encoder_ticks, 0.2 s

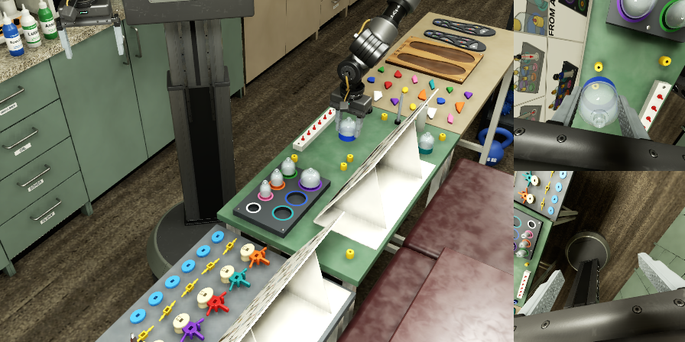R joints 130 37 -106 140 -71 27 -167, 364 -230 492, 0 0 -100, 0 -100 0, 110. L joints 60 72 -104 121 -55 -29 89, 286 430 137, 0 0 -100, -66 -75 0, 51. Torso joints 918. Base. Camera 1623 23 1125, -77 8 -64, 12 99 -2
3527,2473,846,3645,1237,2356,150,110,2729,2869,860,3426,1421,1723,3064,51,918,0,0,2048

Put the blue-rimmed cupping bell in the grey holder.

3526,2474,846,3646,1237,2356,150,110,2767,2753,871,3404,1345,1728,3183,41,918,0,0,2048
